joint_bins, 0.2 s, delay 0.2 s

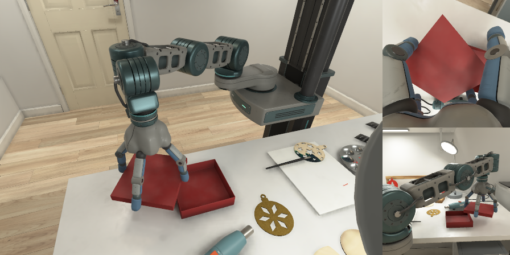R joints -6 -30 70 19 -64 88 -53, 595 379 857, 1 5 -100, -89 46 1, 151, tips 0 -84 157, 108 0 150, 0 86 158, -108 0 150. Torso joints 510. Camera 604 783 1287, -22 -77 -59, -96 28 -1

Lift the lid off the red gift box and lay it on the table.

119 142 145 112 145 126 99 217 128 128 128 128 128 128 128 128 128 128 128 128 128
